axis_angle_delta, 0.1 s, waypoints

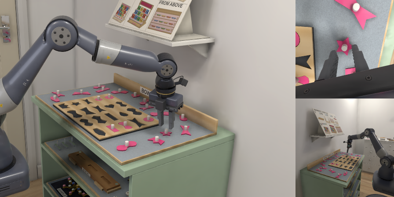R 598 -259 52, 16 7 -98, 35 -94 -1, 30. Base. Camera -185 -1150 568, 58 74 -34, 80 -60 5

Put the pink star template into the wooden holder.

position: 0.2 -0.1 -0.4; rotation: -0.70 0.66 0.25 0.9
base: 0.1 0.1 0.0
